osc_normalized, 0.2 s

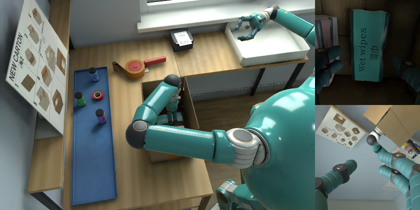R 509 -254 293, 1 100 -4, -75 -1 -67, 30, tips 0 -24 145, 12 23 146, -12 24 147. L 451 216 79, 1 2 -100, 88 -47 0, 72, tips 0 46 146, 12 -44 146, -12 -44 147. Base. Camera -88 672 1144, 48 -34 -81, -60 -80 -2

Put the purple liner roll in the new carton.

[0.000, 0.000, 0.000, 0.000, 0.000, 0.000, 0.52, 0.000, 0.000, 0.000, 0.000, 0.000, 0.000, 0.000, 0.000, 0.000, -0.002, -0.009, 0.269, 0.000, 0.000, 0.000, -0.15, 0.000, 0.000, 0.000, 0.000, 0.000, 0.000, 0.000, 0.000, 0.000, 0.000, 0.000, 0.000]
